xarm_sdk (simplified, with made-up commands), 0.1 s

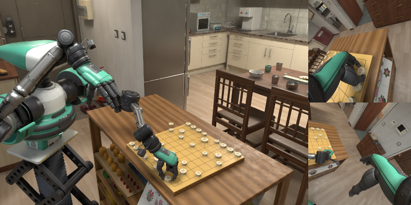R 466 -171 428, 0 0 -100, 100 0 0, 96, tips 15 -12 123, 21 106 124, 4 106 125, -13 107 122, -28 104 102. L 624 4 41, 1 -1 -100, -99 -16 0, 14, tips 15 -26 124, 15 -66 125, 7 -45 63, -10 -43 56, -22 -41 51. Base. Camera 892 -798 751, -35 85 -40, 93 37 -2
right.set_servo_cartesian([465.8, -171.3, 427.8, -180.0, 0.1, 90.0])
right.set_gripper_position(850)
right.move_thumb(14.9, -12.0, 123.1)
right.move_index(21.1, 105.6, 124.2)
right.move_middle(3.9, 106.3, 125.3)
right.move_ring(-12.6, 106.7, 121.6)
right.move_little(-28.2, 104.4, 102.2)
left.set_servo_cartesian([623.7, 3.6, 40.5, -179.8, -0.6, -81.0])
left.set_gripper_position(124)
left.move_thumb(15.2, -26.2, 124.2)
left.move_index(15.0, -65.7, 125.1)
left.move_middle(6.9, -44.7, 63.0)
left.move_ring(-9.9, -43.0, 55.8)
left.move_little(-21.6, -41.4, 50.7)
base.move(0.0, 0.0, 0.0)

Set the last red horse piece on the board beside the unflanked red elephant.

right.set_servo_cartesian([466.3, -171.2, 427.7, -180.0, 0.1, 90.0])
left.set_servo_cartesian([623.2, 4.3, 37.3, -179.9, -0.4, -80.9])
left.set_gripper_position(118)
left.move_thumb(15.2, -25.2, 124.2)
left.move_index(15.0, -66.7, 125.1)
left.move_middle(6.9, -44.8, 63.1)
left.move_ring(-10.0, -43.3, 55.6)
left.move_little(-21.0, -40.6, 51.4)
base.move(0.1, -0.1, 0.0)
